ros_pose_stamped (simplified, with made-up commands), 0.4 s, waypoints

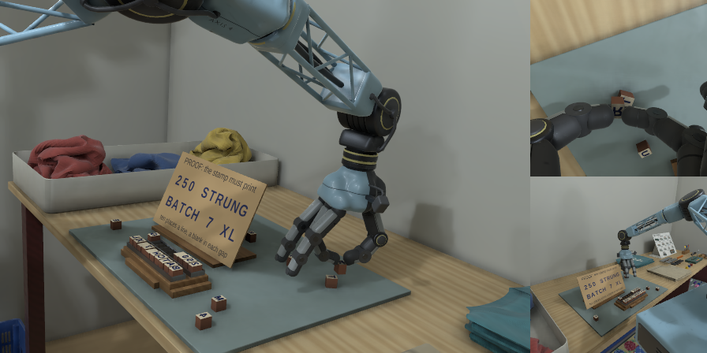R 813 -124 58, -7 1 -100, -99 12 7, 7, tips 0 -17 158, 30 101 173, 0 13 161, -30 101 173. Base. Camera 288 -922 443, 40 88 -25, 92 -39 8
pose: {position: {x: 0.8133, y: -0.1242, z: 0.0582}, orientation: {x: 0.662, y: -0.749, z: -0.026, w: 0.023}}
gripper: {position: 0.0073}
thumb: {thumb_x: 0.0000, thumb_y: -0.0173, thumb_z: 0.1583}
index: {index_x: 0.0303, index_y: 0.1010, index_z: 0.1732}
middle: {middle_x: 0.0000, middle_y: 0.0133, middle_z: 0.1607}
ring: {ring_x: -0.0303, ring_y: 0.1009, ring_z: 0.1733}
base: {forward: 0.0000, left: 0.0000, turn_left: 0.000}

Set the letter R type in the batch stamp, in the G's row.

pose: {position: {x: 0.7103, y: -0.0951, z: 0.0740}, orientation: {x: 0.531, y: -0.847, z: -0.031, w: 0.018}}
gripper: {position: 0.0000}
thumb: {thumb_x: 0.0000, thumb_y: -0.0134, thumb_z: 0.1564}
index: {index_x: 0.0303, index_y: 0.1004, index_z: 0.1734}
middle: {middle_x: 0.0000, middle_y: 0.0073, middle_z: 0.1578}
ring: {ring_x: -0.0303, ring_y: 0.1002, ring_z: 0.1735}
base: {forward: 0.0001, left: 0.0000, turn_left: 0.000}
